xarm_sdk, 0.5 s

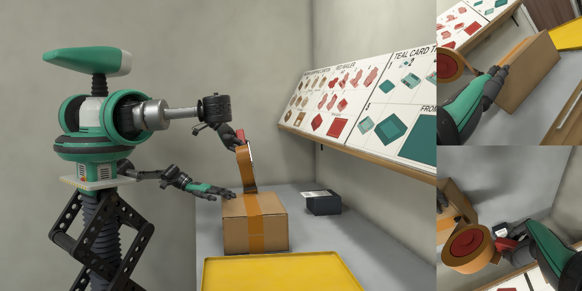R 470 -310 283, 16 -94 -29, 49 33 -80, 16, tips 16 31 124, 22 62 127, 4 62 126, -13 52 120, -27 56 109. L 260 -330 70, 18 -36 -92, -39 83 -40, 30, tips 55 -104 74, 27 -143 95, 4 -154 101, -18 -145 96, -40 -123 86. Base. Camera -591 -1339 503, 66 74 -14, 74 -67 -6
right.set_servo_cartesian([470.4, -310.0, 283.3, -110.2, 31.2, 178.6])
right.set_gripper_position(142)
right.move_thumb(16.5, 30.9, 124.0)
right.move_index(21.7, 62.0, 126.7)
right.move_middle(4.1, 61.9, 125.7)
right.move_ring(-12.7, 52.4, 120.1)
right.move_little(-27.2, 56.2, 108.8)
left.set_servo_cartesian([260.4, -330.3, 69.9, -156.3, 0.7, -154.7])
left.set_gripper_position(263)
left.move_thumb(55.2, -103.9, 74.2)
left.move_index(26.8, -142.7, 94.9)
left.move_middle(4.3, -154.4, 101.2)
left.move_ring(-17.8, -145.0, 96.4)
left.move_little(-39.5, -122.8, 85.6)
base.move(0.0, 0.0, 0.0)

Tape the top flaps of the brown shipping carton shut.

right.set_servo_cartesian([471.3, -310.5, 281.5, -110.3, 31.4, 178.6])
right.set_gripper_position(12)
right.move_thumb(20.6, 60.0, 112.9)
right.move_index(20.0, 41.5, 119.0)
right.move_middle(4.6, 53.9, 121.8)
right.move_ring(-11.7, 49.2, 118.7)
right.move_little(-27.1, 56.2, 108.8)
left.set_servo_cartesian([261.3, -328.2, 61.8, -158.6, 0.4, -154.5])
left.set_gripper_position(130)
left.move_thumb(55.9, -103.2, 74.9)
left.move_index(26.8, -139.8, 98.8)
left.move_middle(5.3, -143.5, 111.8)
left.move_ring(-16.8, -143.5, 99.2)
left.move_little(-39.4, -121.9, 86.3)
base.move(0.0, -0.1, 0.0)
